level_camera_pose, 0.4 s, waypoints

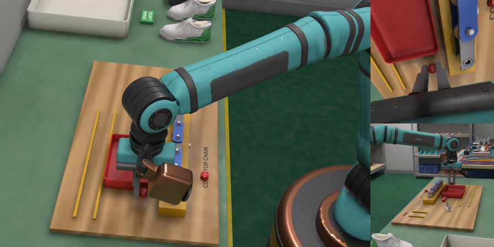R 7 920 896, 1 100 0, 100 -1 -3, 17. Camera 972, 6 63 77, 99 -10 0
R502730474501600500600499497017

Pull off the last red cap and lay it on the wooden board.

R501736473500600500600500496000
